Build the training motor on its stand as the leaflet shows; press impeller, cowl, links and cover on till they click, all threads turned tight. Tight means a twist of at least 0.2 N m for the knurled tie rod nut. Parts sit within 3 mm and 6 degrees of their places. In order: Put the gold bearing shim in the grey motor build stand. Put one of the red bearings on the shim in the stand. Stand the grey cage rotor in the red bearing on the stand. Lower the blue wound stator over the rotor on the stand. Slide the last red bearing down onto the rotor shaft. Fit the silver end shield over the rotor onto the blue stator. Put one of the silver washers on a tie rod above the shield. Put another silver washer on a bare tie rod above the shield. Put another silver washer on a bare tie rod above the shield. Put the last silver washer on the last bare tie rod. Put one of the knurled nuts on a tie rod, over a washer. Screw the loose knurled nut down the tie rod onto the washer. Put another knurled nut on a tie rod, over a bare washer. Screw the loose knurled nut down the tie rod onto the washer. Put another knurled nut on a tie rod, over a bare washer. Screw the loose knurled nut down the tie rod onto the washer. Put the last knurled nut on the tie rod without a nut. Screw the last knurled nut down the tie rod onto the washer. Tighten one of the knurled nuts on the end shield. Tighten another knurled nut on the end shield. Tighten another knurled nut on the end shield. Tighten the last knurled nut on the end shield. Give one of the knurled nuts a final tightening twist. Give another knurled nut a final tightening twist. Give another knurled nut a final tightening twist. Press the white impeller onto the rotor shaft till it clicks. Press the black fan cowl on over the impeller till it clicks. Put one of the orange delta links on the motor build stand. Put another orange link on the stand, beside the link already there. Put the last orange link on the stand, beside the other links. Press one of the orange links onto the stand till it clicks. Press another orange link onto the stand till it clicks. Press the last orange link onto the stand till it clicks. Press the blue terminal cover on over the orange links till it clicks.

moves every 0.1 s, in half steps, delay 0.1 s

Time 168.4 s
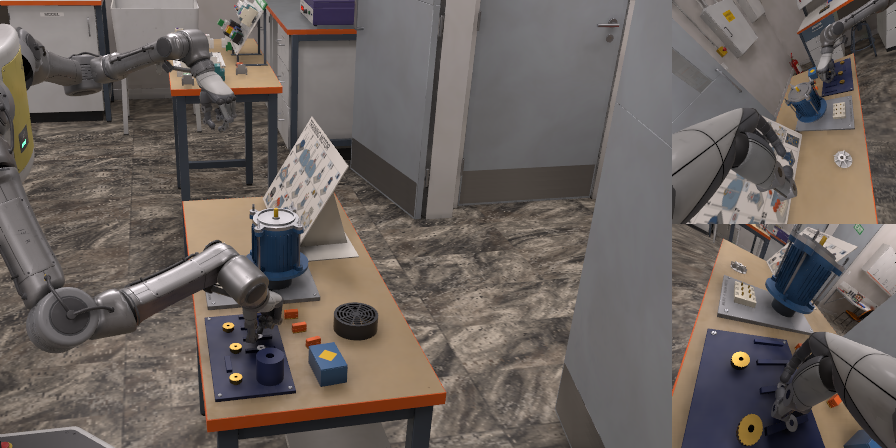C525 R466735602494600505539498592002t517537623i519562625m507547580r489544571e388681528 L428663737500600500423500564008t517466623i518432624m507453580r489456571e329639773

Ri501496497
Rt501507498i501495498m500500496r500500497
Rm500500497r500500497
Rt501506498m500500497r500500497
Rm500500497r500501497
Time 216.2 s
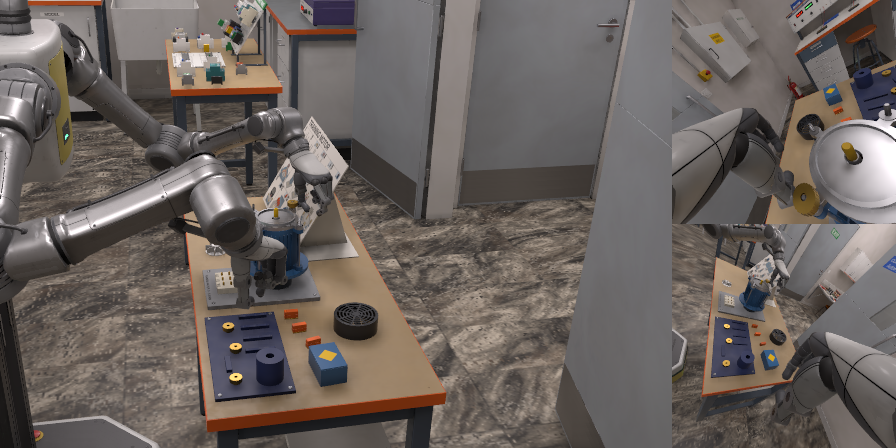C525 R473663521500600500545500589008t517533622i518568623m507547580r489544571e379630489 L494691671509599489434515573017t516472621i517425623m507453580r489457571e396673725

L473498566t500501501
L443498565
L432498528t500502500
L455498492
L495498474t500501500
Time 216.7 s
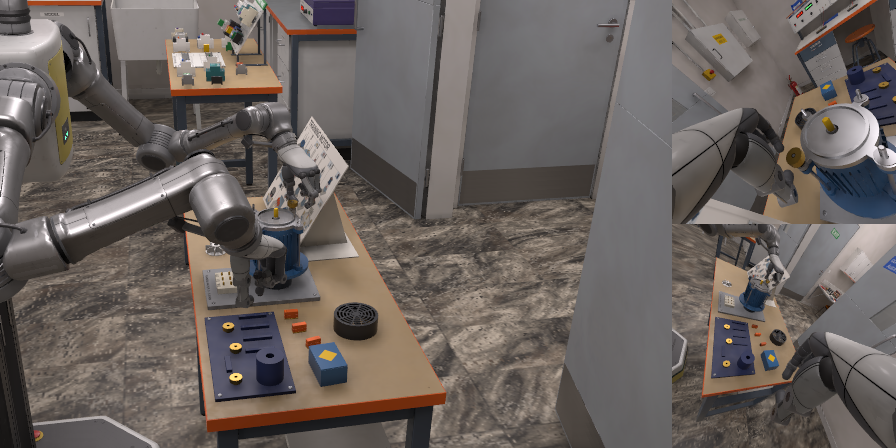C525 R472662521500600500545500589008t517533622i518568623m507547580r489544571e379630488 L485691681511599489433515573018t516472622i517425623m507453580r489457571e389676732

L525500471
L533500468
L530500464t501493500
L523498458t501492499
L521494470t501494499
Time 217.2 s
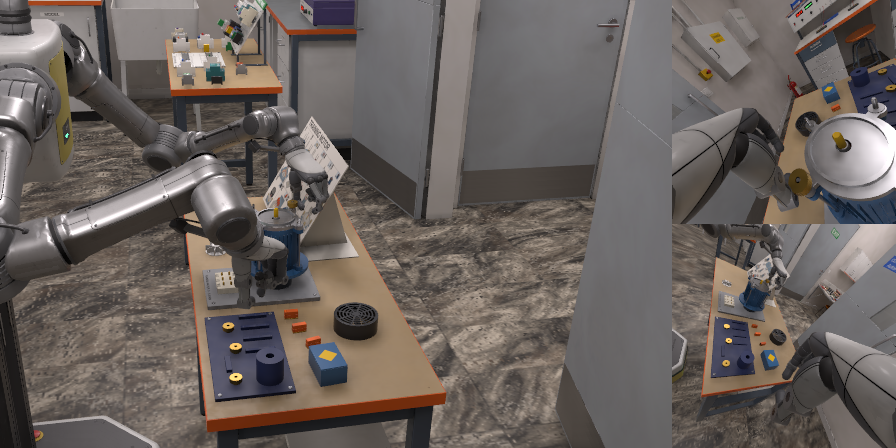C525 R473663521500600500545500589008t517533622i518568623m507547580r489544571e380630489 L492692673510599489433514573022t515476623i517425623m507453580r489457571e394674728

L524496493t501494499
L508498528t501496500
L473498568t500501500e472508535
L445500566t499503500
L432498528
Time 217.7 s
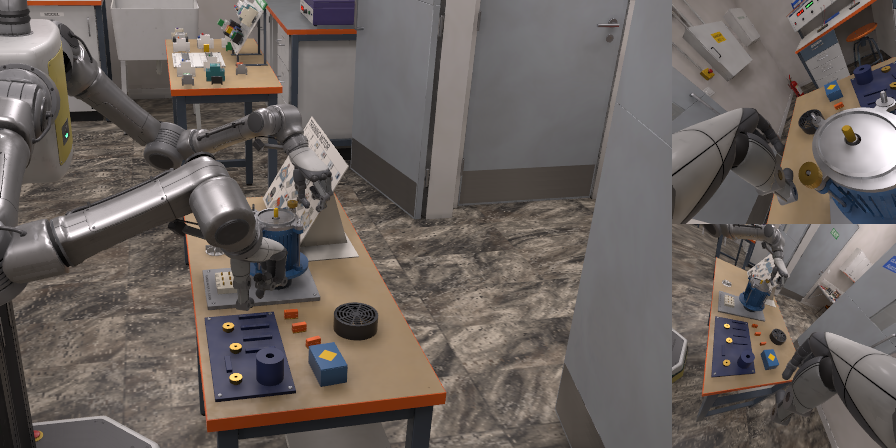C525 R473663521500600500545500589008t517533622i518568623m507547580r489544571e379630488 L492691679510599489433515573016t516471622i517425623m507453580r489457571e395673729

L453498492
L495498474
L527498471
L533500468t500498500
L528500463t501493500
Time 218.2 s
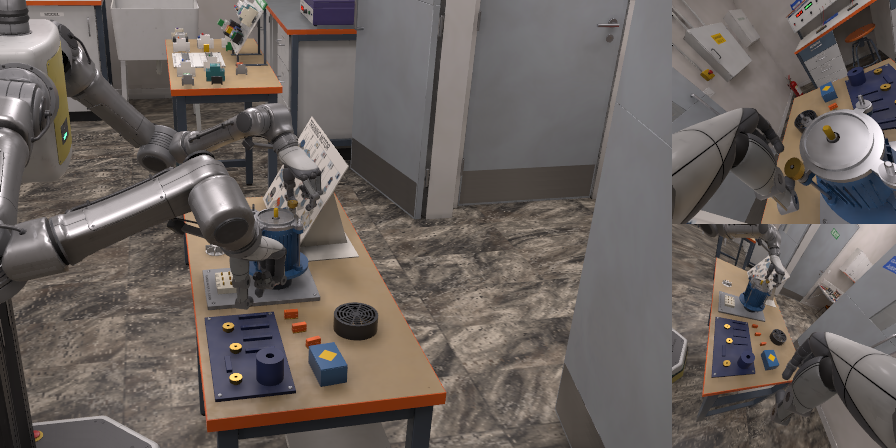C525 R473663521500600500545500589008t517533622i518568623m507547580r489544571e380630489 L488691677510599489433515573025t515479622i517425623m507453580r489457571e390676730

L523498458t501492500
L522494472t501494500
L524496493t501493499
L508498528
L473498566t500501500
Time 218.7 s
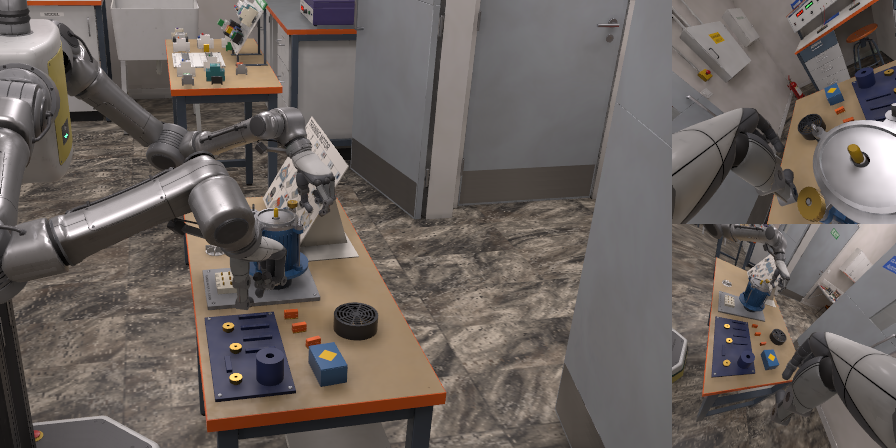C525 R472663520500600500545500589008t517533622i518568623m507547580r489544571e379630488 L496691671510599489434515573016t516470622i517425623m507453580r489457571e398672725

L459498569t499503500
L473498539
hold
hold
L498498498
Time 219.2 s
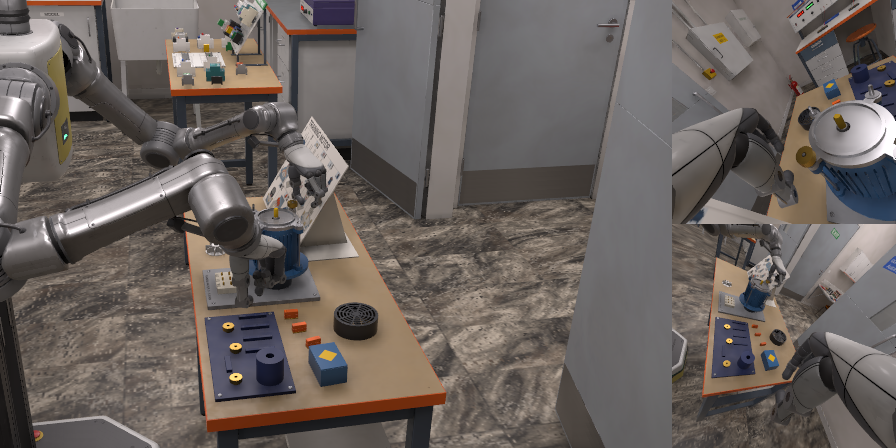C525 R472663521500600500545500589008t517533622i518568623m507547580r489544571e379630488 L490691682510599489433515573018t516473622i517425623m507453580r489457571e392674732

L482498496
L455498490
L459498483
L497496477
L526498473e531492470
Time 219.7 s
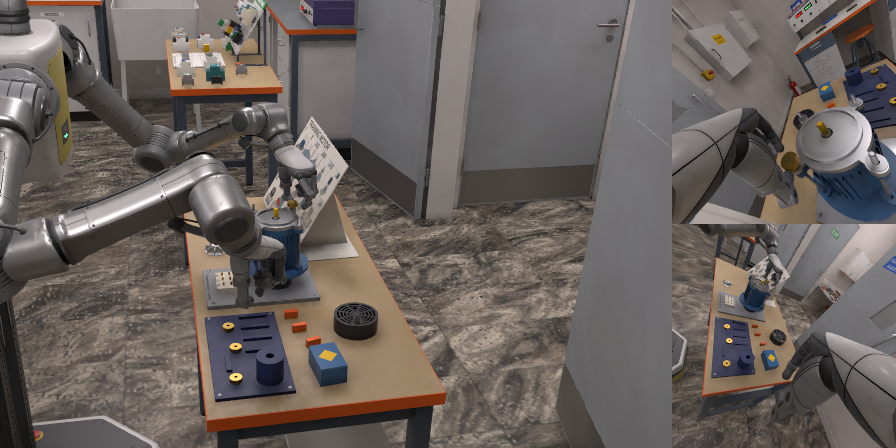C525 R472662521500600500545500589008t517533622i518568623m507547580r489544571e379630488 L484691679510599489433515573020t516475622i517425623m507453580r489457571e388677732

L534500466
L531500460t501492499
L524498456t502491499
L521494470t501492499
L524496493t501493500
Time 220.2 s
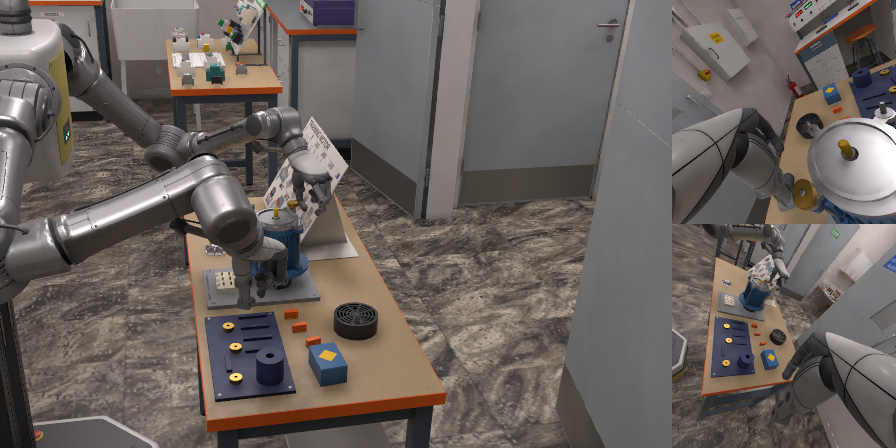C525 R473663521500600500545500589008t517533622i518568623m507547580r489544571e379630489 L493691671509599489434515574020t516474622i517425623m507453580r489457571e395674726

L508498530
L473500568t500502500
L445500566t499503500
L432498528
L455498492t500502500
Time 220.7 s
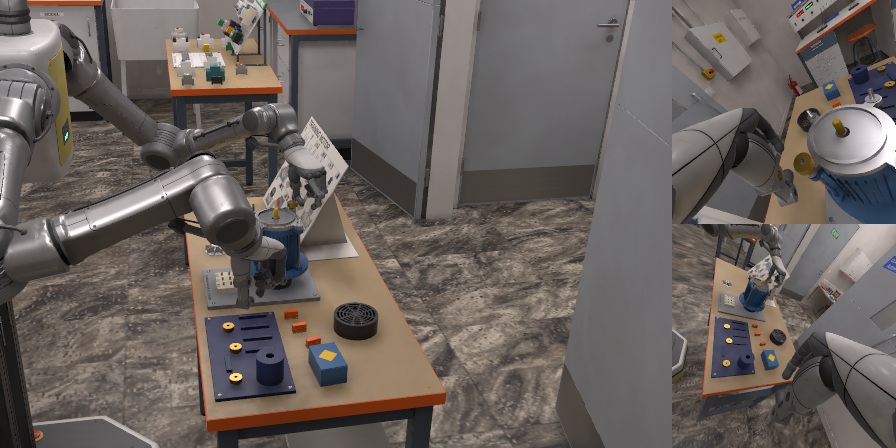C525 R473663521500600500545500589008t517533622i518568623m507547580r489544571e379630488 L488691681510599489433515573017t516472622i517425623m507453580r489457571e392674731

L497498475
L527498471
L532500466
L529500461t501492500
L521498458t502490499
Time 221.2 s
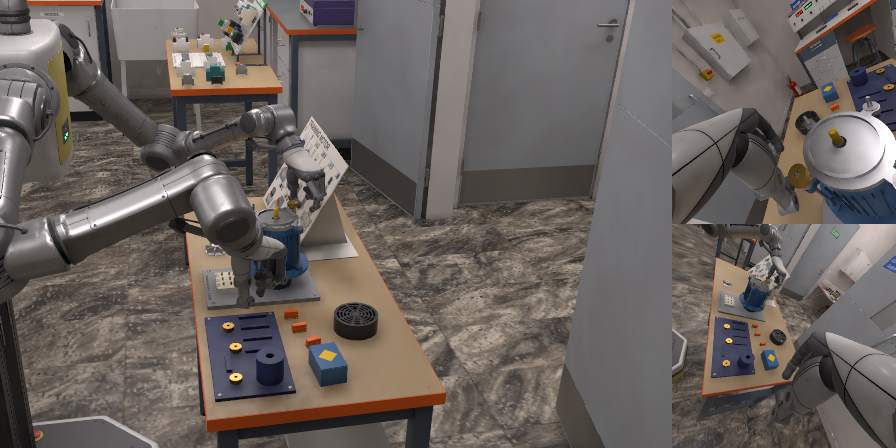C525 R473663521500600500545500589008t517533622i518568623m507547580r489544571e380630489 L490692675510599489433514573024t515479622i517425623m507453580r489457571e392675729

L521494470
L524496491t501492499
L508496528t500497500
L473498568t500502500e472508535
L445500566
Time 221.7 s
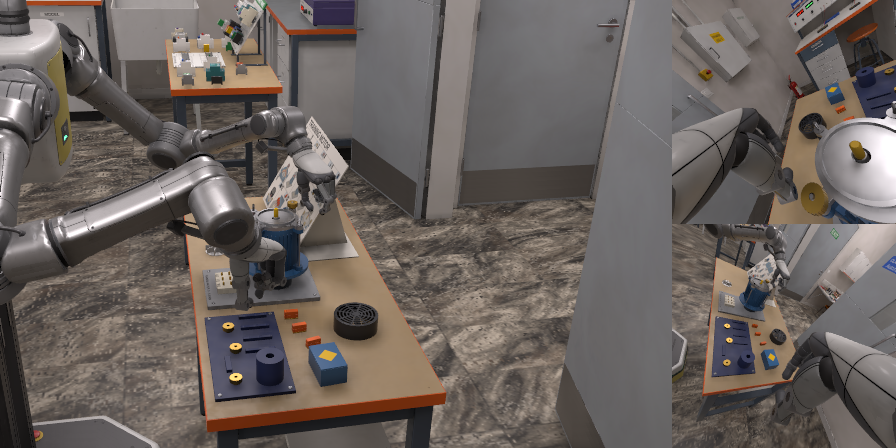C525 R472663520500600500545500589008t517533622i518568623m507547580r489544571e379630488 L495691674510599489434514573015t516469622i517425623m507453580r489457571e398672726

L432498528t499503500
L453498492
L495498474
L527498471
L534500466
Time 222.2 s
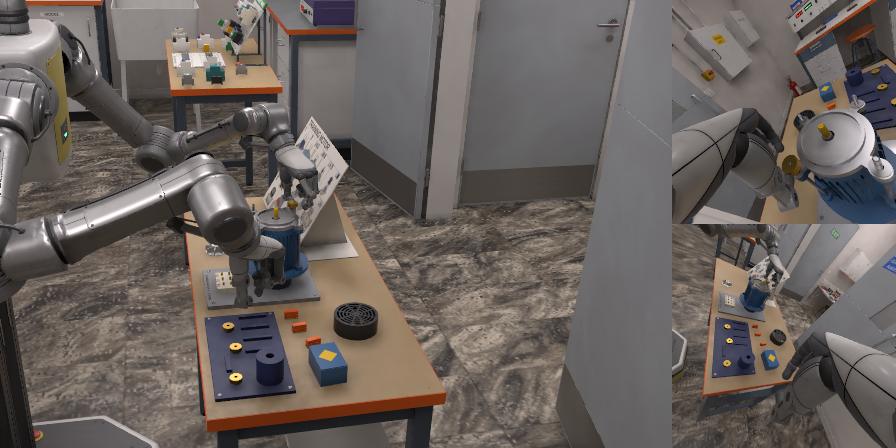C525 R472663521500600500545500589008t517533622i518568623m507547580r489544571e379630489 L486691678510599489433515573024t515479622i517425623m507453580r489457571e389677731

L529500461t501492500
L524498456t502491500
L523496470t501493499
L524496491t501493499
L508496528
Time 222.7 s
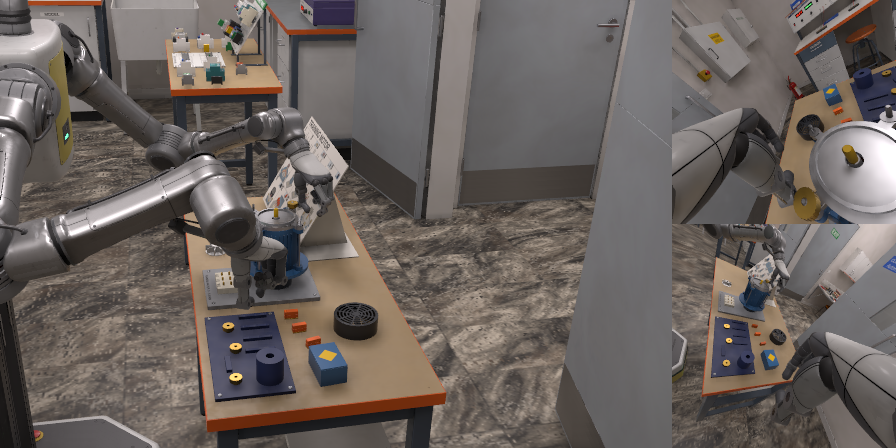C525 R473663521500600500545500589008t517533622i518568623m507547580r489544571e379630489 L494691670509599489434514573017t516472622i517425623m507453580r489457571e397673725

L473498568t500502500
L443500565
L432498528
L453498492
L495498474e509504479
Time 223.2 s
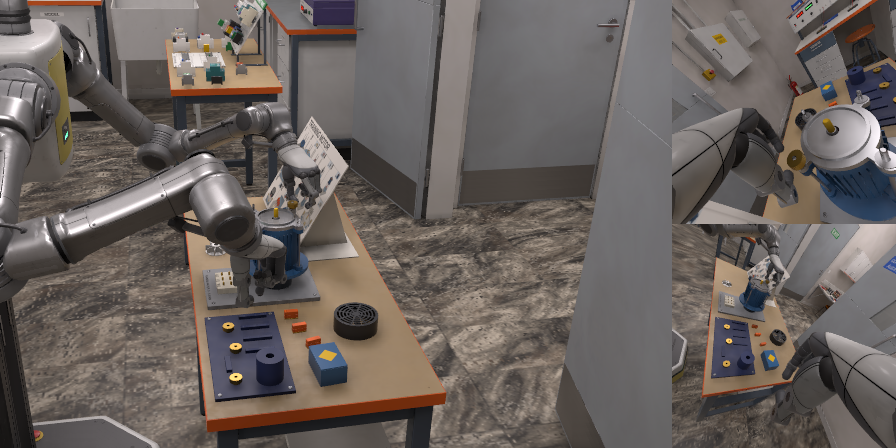C525 R472662521500600500545500589008t517533622i518568623m507547580r489544571e379630488 L485691680511599489433515573018t516472622i517425623m507453580r489457571e389676733

L527500471
L534500466
L529500461t501492500
L522498456t501492500
L521494470t501493500
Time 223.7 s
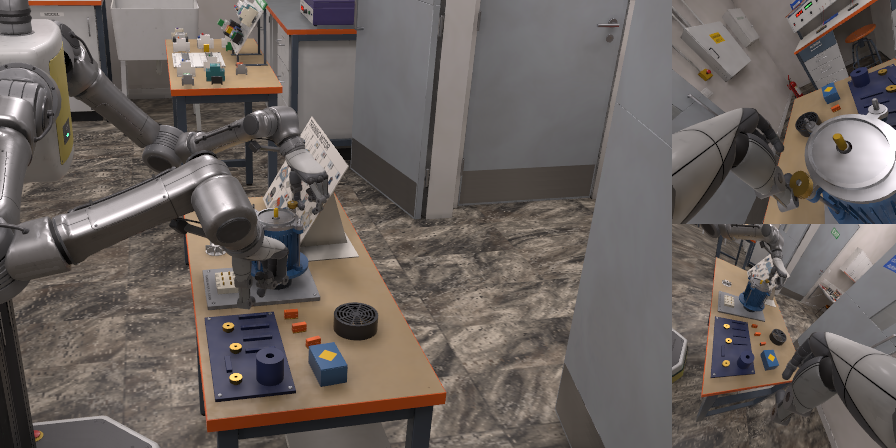C525 R473663521500600500545500589008t517533622i518568623m507547580r489544571e380630489 L492692673509599489434514573022t515477622i517425623m507453580r489457571e394674727

L524496491
L508498528
L473498568t500502500
L444500568
L432498528
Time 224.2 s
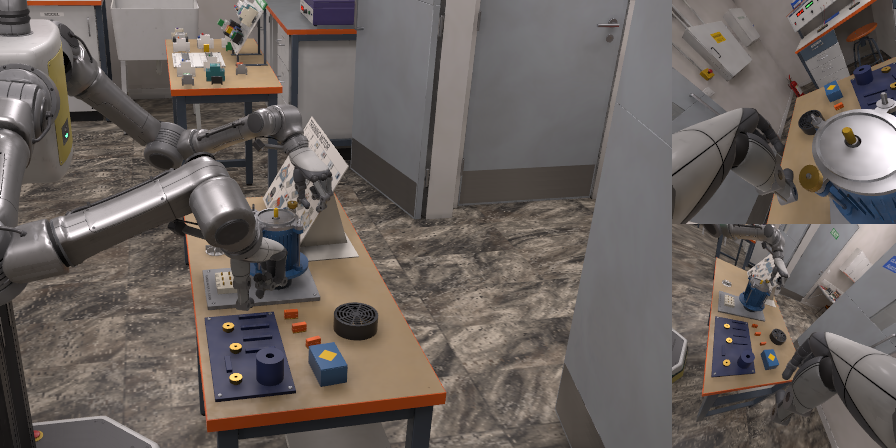C525 R473663521500600500545500589008t517533622i518568623m507547580r489544571e379630488 L492691679510599489433515573016t516471622i517425623m507453580r489457571e395673729

L453498490t500502500
L497498475t500501500
L527498471
L534500466
L529500461t501492499
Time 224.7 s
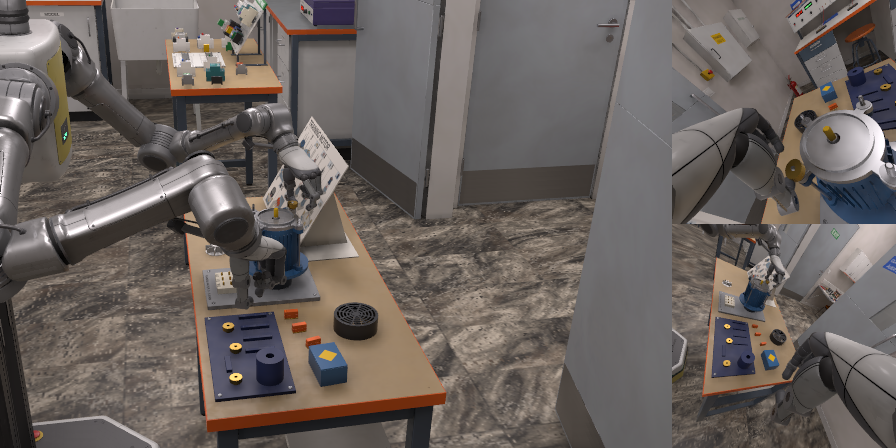C525 R473663521500600500545500589008t517533622i518568623m507547580r489544571e380630489 L488691677510599489433515573026t514481623i517425623m507453580r489457571e391675730

L521498458t502491499
L521494470t501493499
L524496491t501493499
L508498528e505494503
L473498568t500501500e472508533
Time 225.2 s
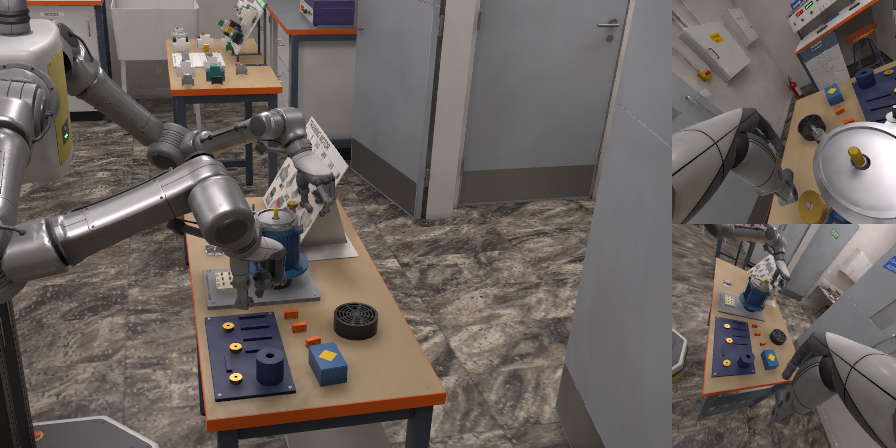C525 R472663520500600500545500589008t517533622i518568623m507547580r489544571e379630488 L496691671510599489434515573015t516470622i517425623m507453580r489457571e398672725

L445498566t499503500
L432498528
L453498492
L495498474
L527500471
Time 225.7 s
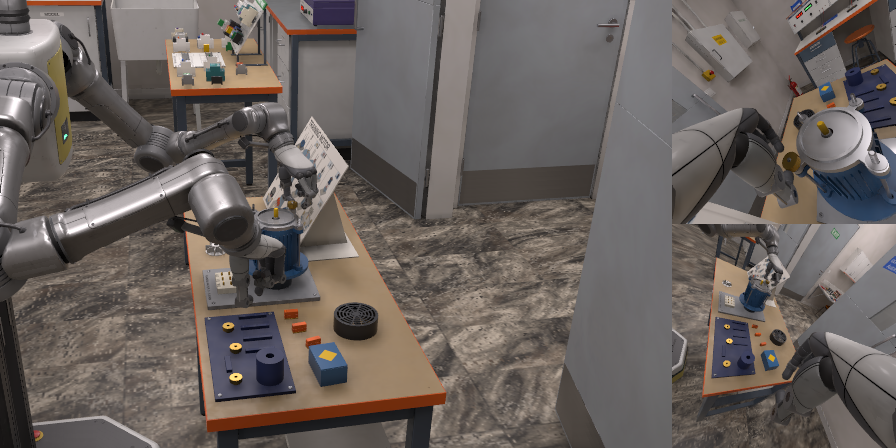C525 R472662521500600500545500589008t517533622i518568623m507547580r489544571e379630488 L484691679511599489433515573019t516474622i517425623m507453580r489457571e388677732

L534500466t501496500
L529500461t501491500
L524498454t502488499
L523496468t502491499
L525496489t502490499
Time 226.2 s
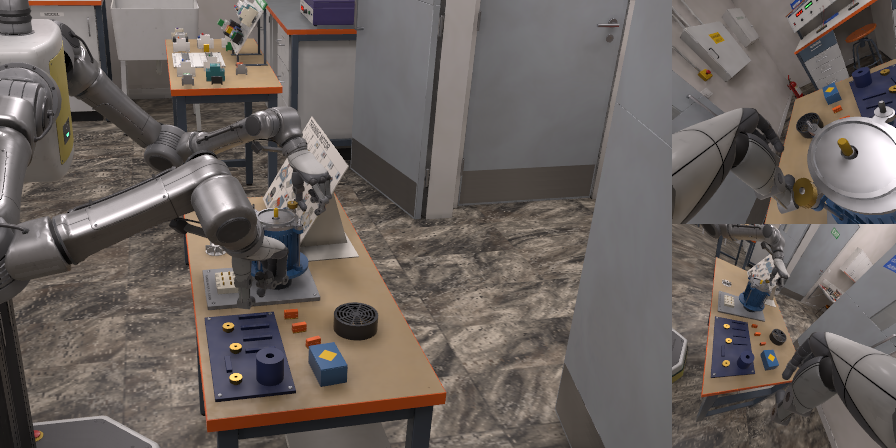C525 R473663521500600500545500589008t517533622i518568623m507547580r489544571e380630489 L493691671510599489434515574020t515475622i517425623m507453580r489457571e395674726

L508496528t501496500
L473498568t500502500
L458500571t499504500
L473498539
hold
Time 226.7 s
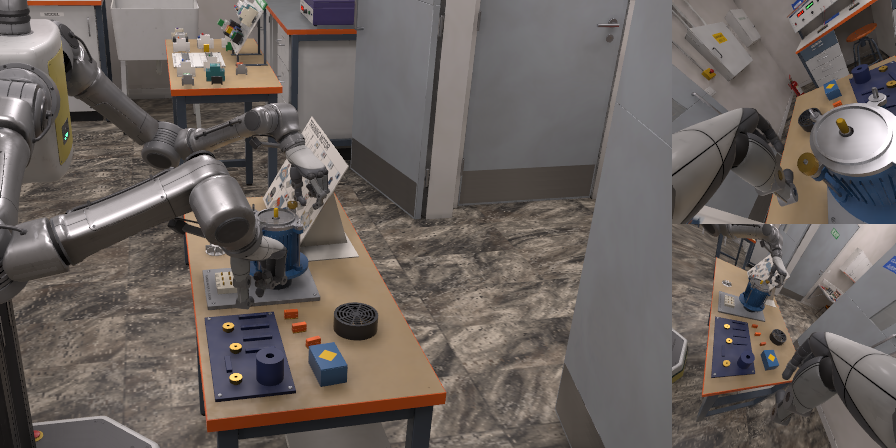C525 R472662521500600500545500589008t517533622i518568623m507547580r489544571e379630488 L490691681510599489433515573017t516472622i517425623m507453580r489457571e392673731

hold
hold
hold
L495498505
L495498505
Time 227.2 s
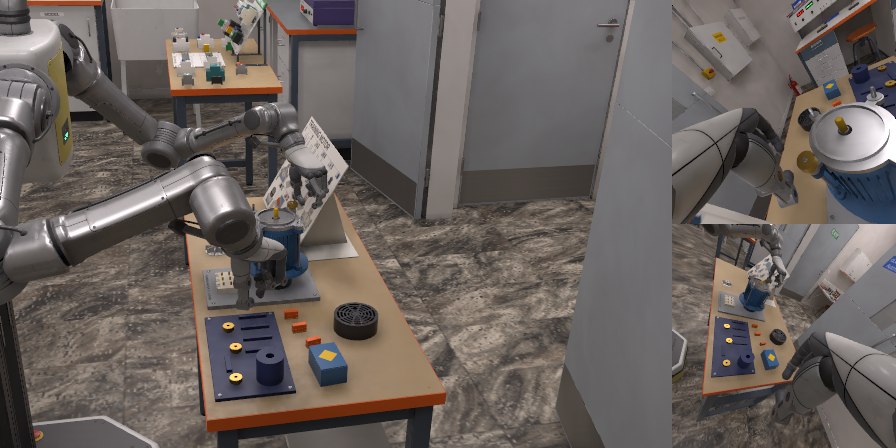C525 R473663521500600500545500589008t517533622i518568623m507547580r489544571e379630489 L491691681510599489433515573018t516473622i517425623m507453580r489457571e392674732

L497498503
hold
hold
hold
L468498495
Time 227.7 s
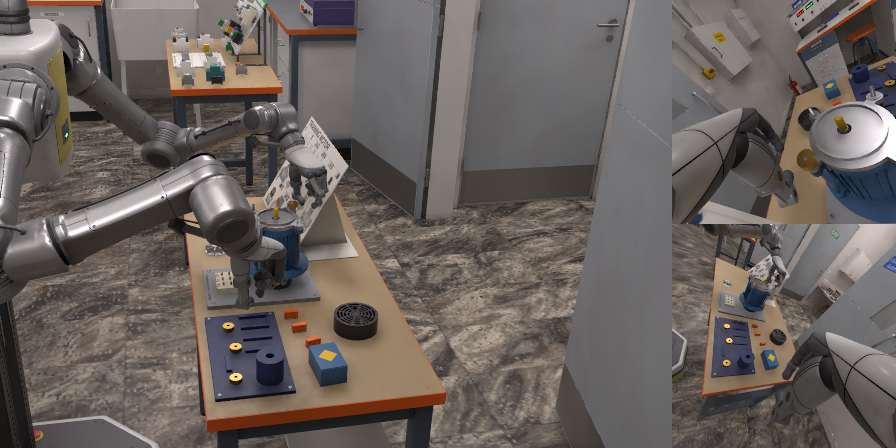C525 R473663521500600500545500589008t517533622i518568623m507547580r489544571e379630489 L490691681510599489433515573018t516473622i517425623m507453580r489457571e392674732

L447498489
L471498483
L511498478
L533498472e535490469
L534500464t501495500
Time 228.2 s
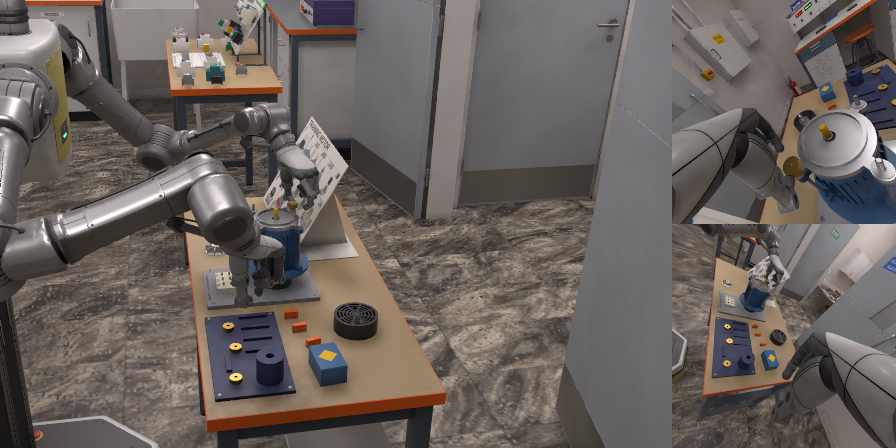C525 R472662521500600500545500589008t517533622i518568623m507547580r489544571e379630489 L486691678510599489433515573025t515480622i517425623m507453580r489457571e389676731

L530500457t501491499
L523498458t502490499
L522494482t501491499
L519496506
L491498549t500499500
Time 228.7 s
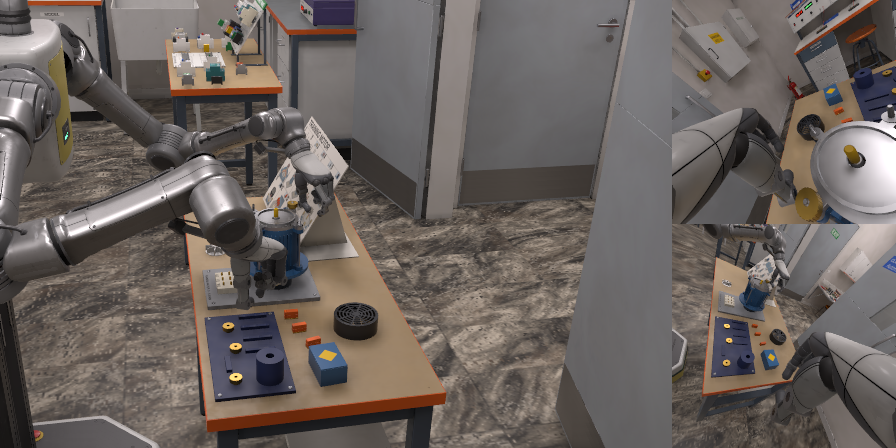C525 R472663520500600500545500589008t517533622i518568623m507547580r489544571e379630488 L495691670510599489434514573016t516471622i517425623m507453580r489457571e397673725

L457500575t499503500
L438498550
L439498507
L473498482
L512500472
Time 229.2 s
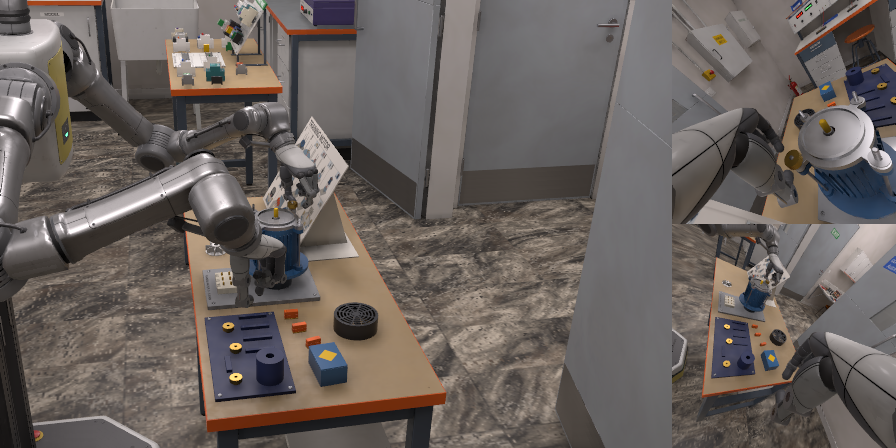C525 R472662521500600500545500589008t517533622i518568623m507547580r489544571e379630488 L484691680511599489433515573018t516473622i517425623m507453580r489457571e388676733

L533498470
L534500466t501494500
L529498459t502490499
L523496458t502489499
L523496480t501493499
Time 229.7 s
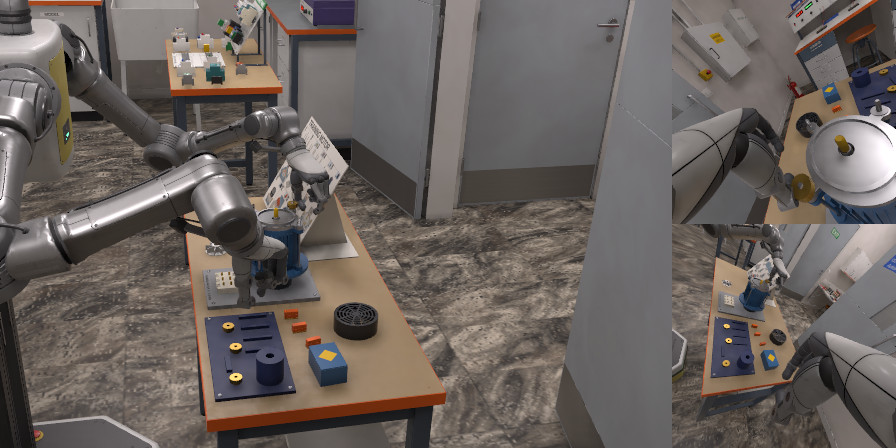C525 R473663521500600500545500589008t517533622i518568623m507547580r489544571e380630489 L492691672510599489434514573022t515477622i517425623m507453580r489457571e394674727

L519498508t501493499
L491496549t500500501e488502520
L461498576t499503500
L463500558
hold
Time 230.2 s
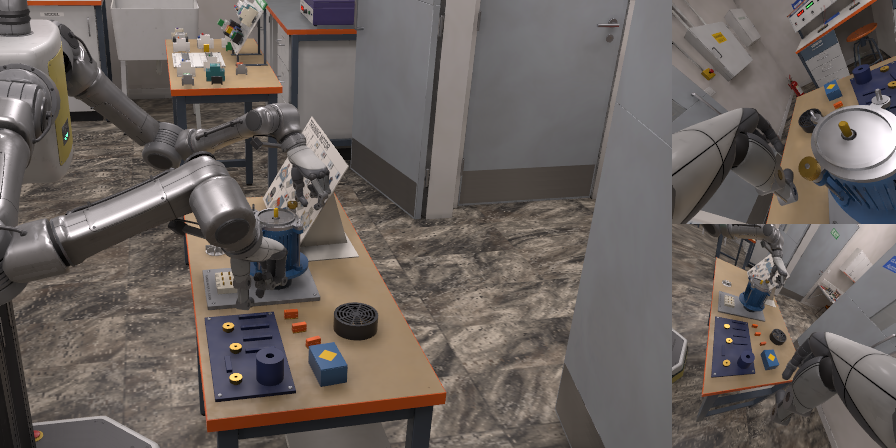C525 R473663521500600500545500589008t517533622i518568623m507547580r489544571e379630488 L491691681510599489433515573017t516471622i517425623m507453580r489457571e393674730

Lt500501500
hold
hold
hold
R491508525500498500500t499496500i499504500 L494474509
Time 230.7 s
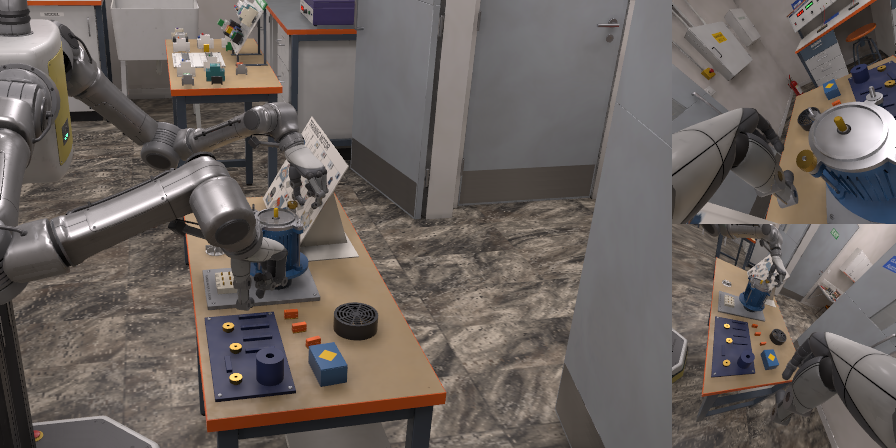C525 R473663520500600500545500589008t517533622i518568623m507547580r489544571e379630489 L490691681510599489433515573018t516473622i517425623m507453580r489457571e392674732

R484526548500496500500t499494500i499505500 L491452512
R479542567500494498500 L482448525502498502500
R476552581502492498500 L470454543503496503500
R475554587502490498500 L458458562503494505500
R474554591502490498500 L449460577505492505500
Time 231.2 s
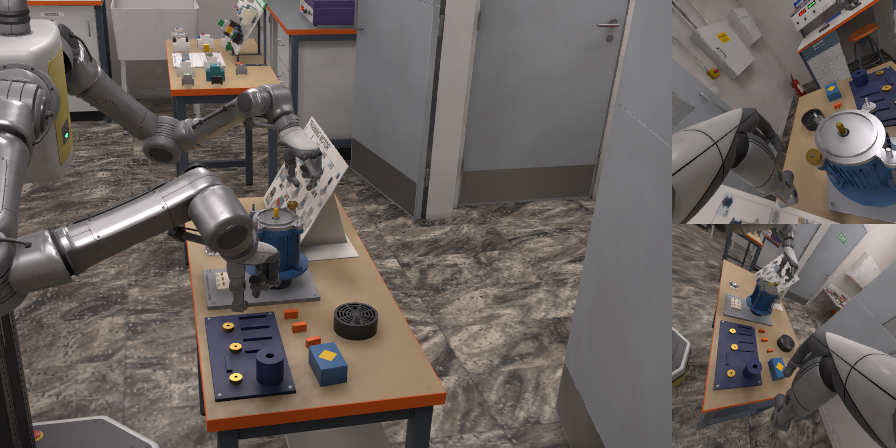C525 R469673536500600501540499592017t516527622i517573624m507547580r489544571e378636490 L486680688509599491432513572018t516473622i517425623m507453580r489457571e392671737

R472556592502490498500 L445460584505492507500
R472556590502490498500 L445462586505492507500e469484551
R475556589502490498500 L445460586507494508500e469482549
R475556589502490498500 L443460584507494508500
R475558589502490500500 L445462582505492507500
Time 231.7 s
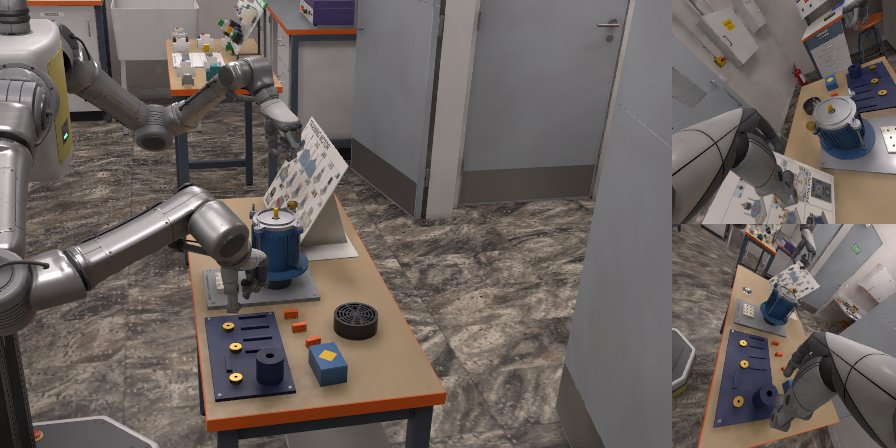C525 R462689560501600502531498595017t516527622i517573624m507547580r489544571e379647495 L471670711505600497426506567018t516473622i517425623m507453580r489457571e382668751

R474556591502490498500 L449464577505492507500
R474556591500492498500 L460470563505494507500
R474556591502492498500e512562550 L470478545
R475556589502490498500e511562554 L482490525
R475556587502490498500e511560555
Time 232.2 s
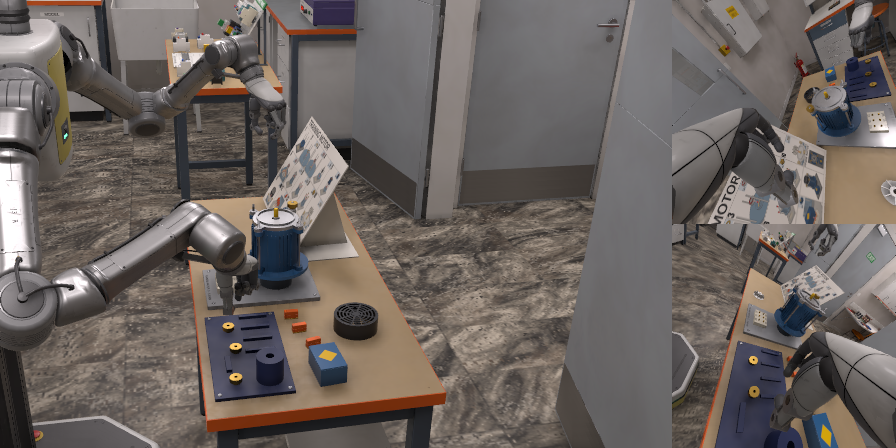C525 R456705585500600503523497597017t516527622i517573624m507547580r489544571e382662506 L461662727501600500423501563018t516473622i517425623m507453580r489457571e374662762

R475556587502490498500
R476556585502492498500 L498498500
R478554575502492498500
R481552559500494500500
R488550536500496500500
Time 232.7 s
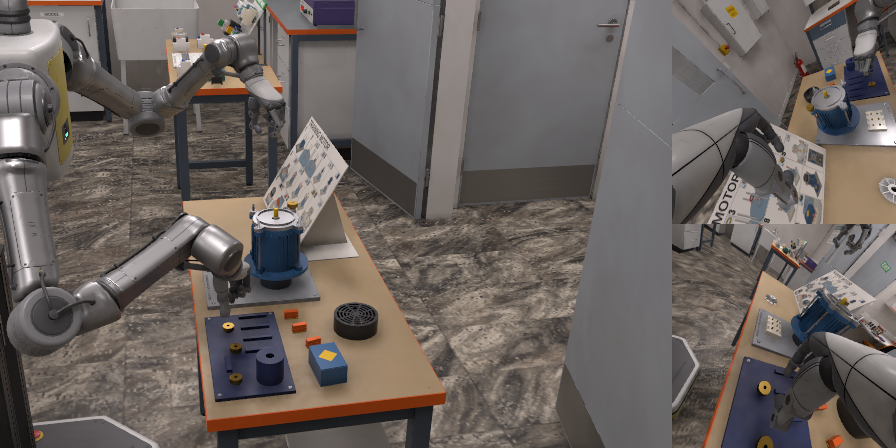C525 R450721607501600505514495599017t516527622i517573624m507547580r489544571e384676520 L461662727500600500423500563018t516473622i517425623m507453580r489457571e374662763

R493544515
R496526501
hold
R498498500
hold
hold
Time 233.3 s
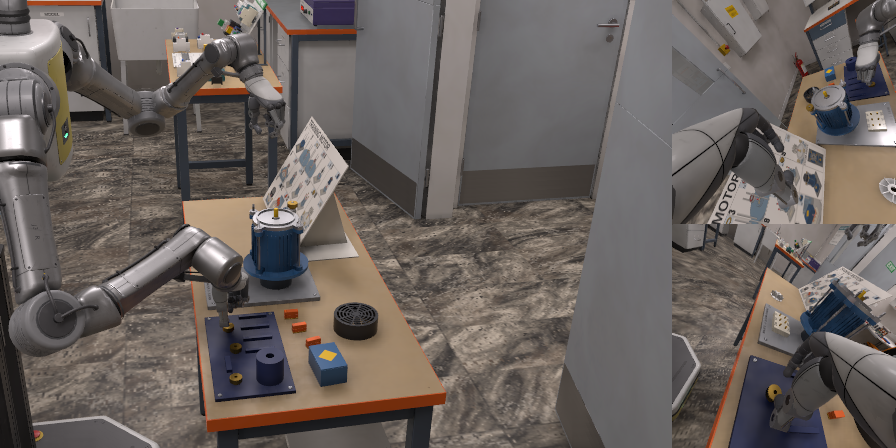C525 R449728610501600504513495599017t516527622i517573624m507547580r489544571e383680525 L460662727500600500423500563018t516473622i517425623m507453580r489457571e374662763

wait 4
R498500498 L499498496
hold
R500498498
hold
hold
